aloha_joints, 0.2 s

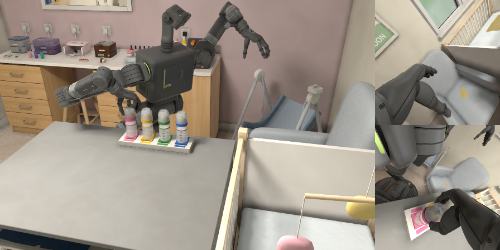R joints 128 119 -89 139 132 -95 -47, 188 -331 160, 0 0 -100, 20 98 0, 46, tips 15 17 124, 24 77 126, 6 78 125, -10 42 56, -22 42 51. L joints 20 129 26 126 103 -67 63, 399 287 347, 17 4 -98, -96 -20 -18, 96, tips 15 12 123, 21 -106 124, 4 -106 125, -13 -107 122, -28 -104 102. Torso joints 185. Base. Camera 1468 -1010 848, -69 55 -47, 63 77 -2
[0.344, 2.260, 0.460, 2.192, 1.791, -1.167, 1.091, 1.00, 0.015, 0.012, 0.123, 0.021, -0.106, 0.124, 0.004, -0.106, 0.125, -0.013, -0.107, 0.122, -0.028, -0.104, 0.102, 2.242, 2.077, -1.545, 2.420, 2.307, -1.656, -0.824, 0.48, 0.015, 0.017, 0.124, 0.024, 0.077, 0.126, 0.006, 0.078, 0.125, -0.010, 0.042, 0.056, -0.022, 0.042, 0.051, 0.185, 0.000, 0.000, 0.000]

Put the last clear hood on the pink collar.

[0.344, 2.261, 0.460, 2.192, 1.792, -1.167, 1.091, 1.00, 0.015, 0.012, 0.123, 0.021, -0.106, 0.124, 0.004, -0.106, 0.125, -0.013, -0.107, 0.122, -0.028, -0.104, 0.102, 2.237, 2.088, -1.557, 2.425, 2.295, -1.652, -0.838, 0.32, 0.017, 0.043, 0.118, 0.022, 0.063, 0.123, 0.006, 0.065, 0.122, -0.010, 0.042, 0.056, -0.021, 0.041, 0.052, 0.185, 0.000, 0.000, 0.000]
